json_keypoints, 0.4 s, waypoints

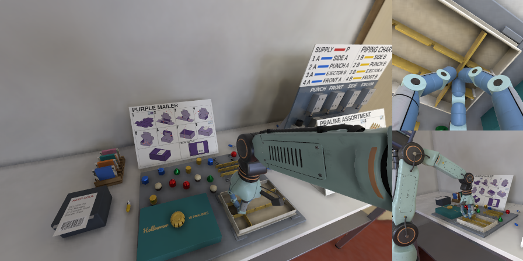R 369 60 901, 0 0 -100, -29 96 0, 3, tips 0 -10 148, 7 5 147, -7 5 147. Base. Camera 88 210 1367, 86 0 -51, 0 -100 0
{"arm": {"points": [369.9, 60.4, 1021.3, 372.7, 49.3, 901.3, 366.1, 71.0, 901.3], "thumb": [0.0, -10.5, 147.6], "index": [7.3, 5.4, 146.8], "middle": [-6.6, 5.2, 147.0]}, "base": [0.0, 0.0, 0.000]}

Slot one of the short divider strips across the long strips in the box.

{"arm": {"points": [369.9, 60.4, 1025.8, 374.9, 42.2, 905.8, 364.0, 78.0, 905.8], "thumb": [0.0, -16.5, 146.1], "index": [13.3, 8.4, 145.8], "middle": [-14.1, 8.0, 146.3]}, "base": [0.1, 0.0, 0.000]}
